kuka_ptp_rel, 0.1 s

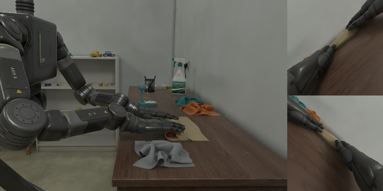R joints 33 41 -60 102 -8 -39 64, 534 -137 766, 44 13 -89, 85 25 46, 30, tips 56 104 74, 27 144 96, 4 153 102, -18 145 97, -40 122 85. L joints 27 20 -52 94 -18 -47 57, 542 42 753, 45 -10 -89, -87 18 -46, 30, tips 57 -103 75, 26 -143 97, 4 -154 102, -18 -145 97, -40 -123 86. Torso joints 277. Base. Camera 429 -964 1108, 5 98 -18, 100 -4 1

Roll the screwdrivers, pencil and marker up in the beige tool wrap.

R: PTP_REL {A1 0.46, A2 -0.38, A3 -0.08, A4 -0.84, A5 0.34, A6 0.36, A7 -0.24}
R: GRIP(29.6)
R: SET_index({index_x -1.0, index_y -0.7, index_z 0.6})
L: PTP_REL {A1 0.40, A2 -0.19, A3 0.08, A4 -0.69, A5 0.28, A6 0.36, A7 -0.13}
L: GRIP(31.3)
